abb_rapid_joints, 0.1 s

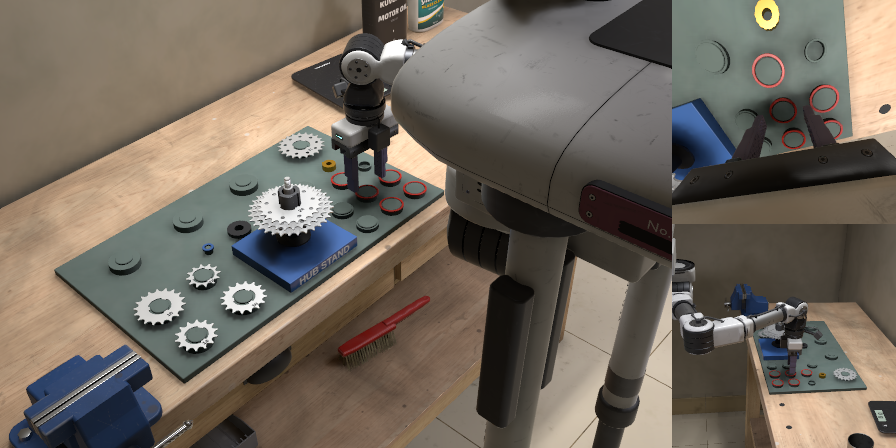R joints 84 89 -87 116 91 -93 38, 637 -188 53, 0 0 -100, -9 -100 -1, 52. Torso joints 661. Base. Camera -149 628 840, 57 -54 -62, -71 -70 -6
MoveAbsJ [83.7,89.2,-87.3,116.3,90.7,-92.5,37.6], vmax, fine, tool0;
g_MoveTo 52.5;
Set_torso [661.0];
Set_base [0.0,0.0,0.0];

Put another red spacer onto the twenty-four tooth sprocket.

MoveAbsJ [83.8,87.9,-89.0,116.6,88.7,-91.6,37.8], vmax, fine, tool0;
Set_base [-0.1,0.0,0.0];
